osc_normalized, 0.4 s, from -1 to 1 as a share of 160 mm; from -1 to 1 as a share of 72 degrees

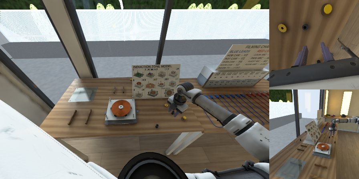R 676 -51 81, -1 0 -100, -52 -85 0, 38. Base. Camera 245 36 628, 66 32 -68, 44 -90 0

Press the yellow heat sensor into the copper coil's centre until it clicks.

[0.186, -0.455, -0.059, 0.000, 0.000, 0.000, 0.32, 0.000, 0.000, 0.000]
